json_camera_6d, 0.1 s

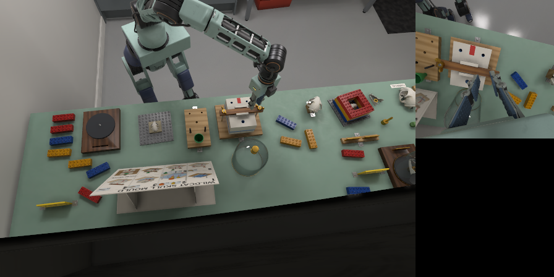R 207 -153 991, -2 36 93, 83 -52 22, 30. Base. Camera 1028, 3 -36 -93
{"arm": {"position": [0.207, -0.153, 0.991], "rotation": [-0.561, -0.778, 0.282, 0.827, -0.518, 0.218], "gripper": 0.030}, "base": [0.000, 0.000, 0.000]}

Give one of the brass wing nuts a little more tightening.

{"arm": {"position": [0.158, -0.148, 0.986], "rotation": [-0.425, -0.852, 0.306, 0.905, -0.388, 0.174], "gripper": 0.030}, "base": [0.000, 0.000, 0.000]}
